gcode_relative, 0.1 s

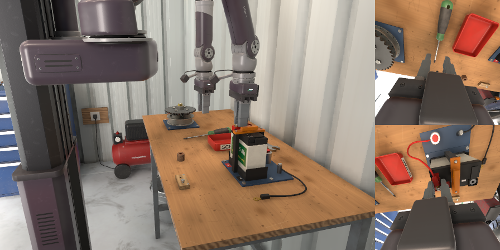R 410 -14 152, -1 -1 -100, 0 -100 1, 19. L 376 264 124, 0 0 -100, 8 -100 0, 34. Base. Camera 63 -733 395, 23 92 -31, 97 -24 -1

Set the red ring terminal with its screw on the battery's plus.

T1 G91 G1 X0.7 Y-0.3 Z13.0
